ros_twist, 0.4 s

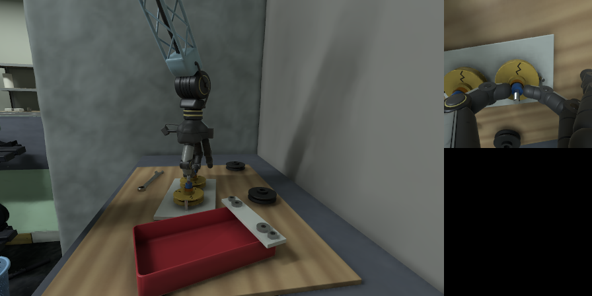R 647 289 70, 0 0 -100, 33 94 0, 16, tips 0 -22 158, 30 111 168, 0 17 160, -30 110 169. Camera 629 -373 299, 16 96 -21, 99 -16 2

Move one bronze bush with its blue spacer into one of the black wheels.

twist: {linear: {x: 0.001, y: 0.001, z: 0.025}, angular: {x: 0.00, y: 0.00, z: 0.00}}
gripper: {position: 0.002}
thumb: {thumb_x: 0.000, thumb_y: 0.000, thumb_z: 0.000}
index: {index_x: 0.000, index_y: -0.024, index_z: 0.016}
middle: {middle_x: 0.000, middle_y: 0.000, middle_z: 0.000}
ring: {ring_x: 0.000, ring_y: -0.002, ring_z: 0.002}
